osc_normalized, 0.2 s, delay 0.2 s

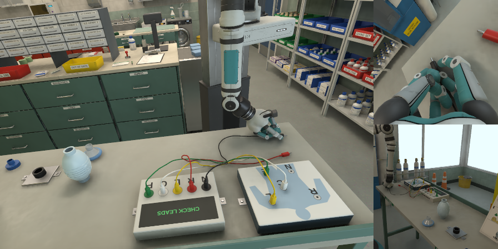R 424 -64 851, 40 65 -64, -35 -54 -77, 23, tips 0 32 89, 20 -6 147, -3 -11 125, 8 -14 107, -19 -6 146. Base. Camera 933 -630 1381, -79 27 -54, 38 92 -10

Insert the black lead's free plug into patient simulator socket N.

[0.000, 0.000, 0.000, 0.000, 0.000, 0.000, 0.63, 0.000, 0.000, 0.000, -0.047, 0.012, 0.004, 0.000, 0.000, 0.000, 0.000, 0.000, 0.000, 0.051, 0.014, 0.001, 0.000, 0.000, 0.000]
